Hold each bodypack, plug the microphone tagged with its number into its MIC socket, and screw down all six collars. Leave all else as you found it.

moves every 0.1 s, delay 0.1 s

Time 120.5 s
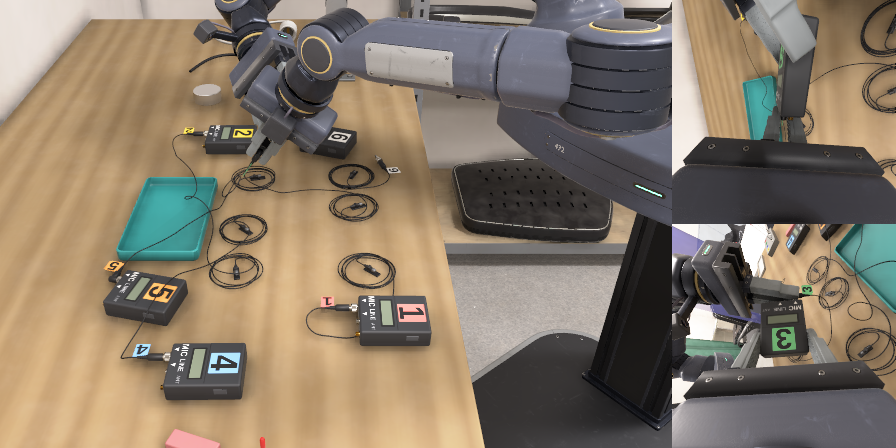C535 R486617477531544416438576517064e526548559 L477622462449578536578560482010e570565392

L501498499504499518500
L501499500504500517500
L501498500504500516500
L501498500503500510500
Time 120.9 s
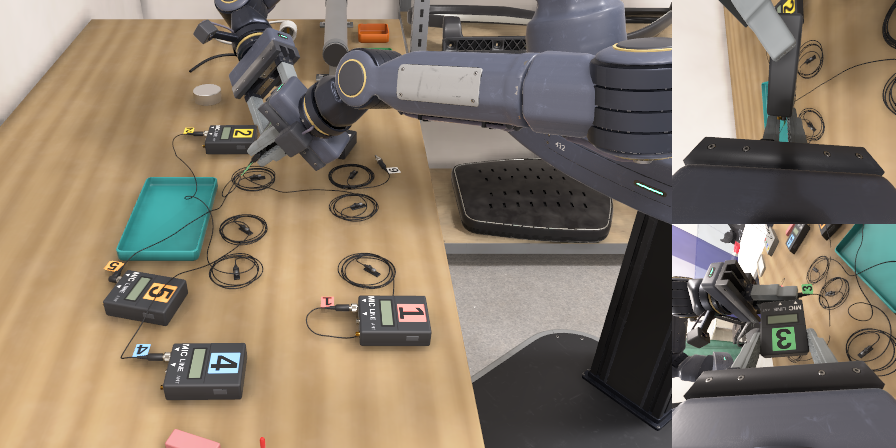C535 R486617477531544416438576517064e526548559 L477621462433563539563576486010e572565387

L501499500501500504510
L501499500500500502509
hold
hold
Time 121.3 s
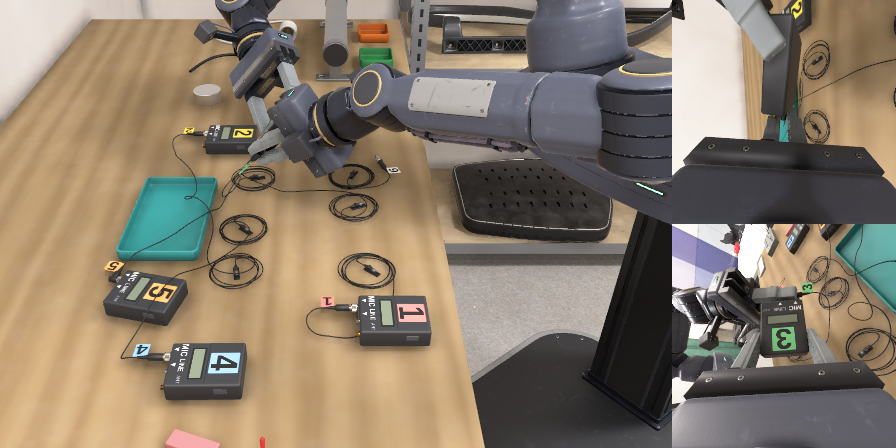C535 R486617477531544416438576517064e526548559 L477621462427555541555582488014e574569384

hold
hold
L502499500
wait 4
L508494494
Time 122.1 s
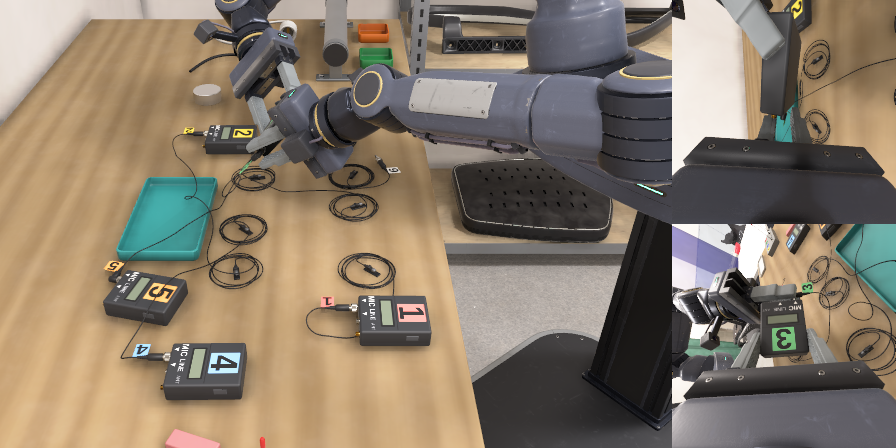C535 R486616477531544416438577517064e526548559 L477621462427555541555583488019e574569384

R501499501 L517489490500500498500
R499498506501503502500 L531492497501497490500
R492499510502507504500 L542499509502493481497e501483499
R472500501506516509500 L548508522504490474500e496488508
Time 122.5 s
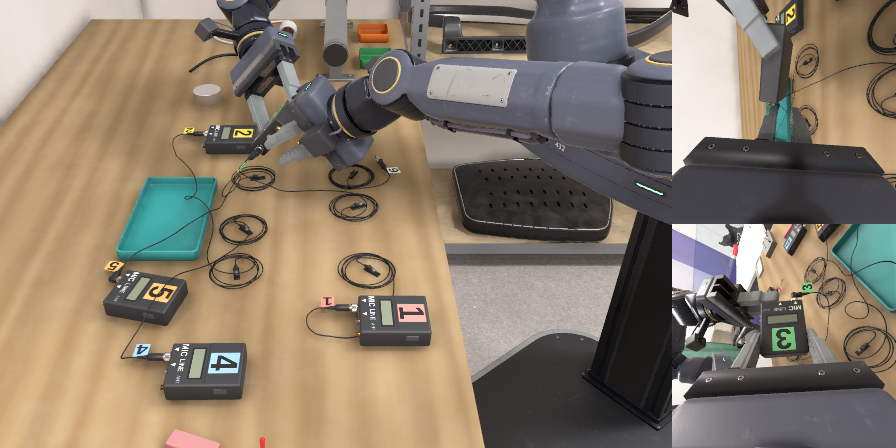C535 R485616479527546415437575520064e527547560 L486619461432561539564577491019e576565380

R453502487509524514500 L549515531506489470500e489493520
R443504480512528516500 L550517536508488468500e488501522
R440507481513530516500 L551517538511488468500
R441509483515530515500 L549514536513489470500
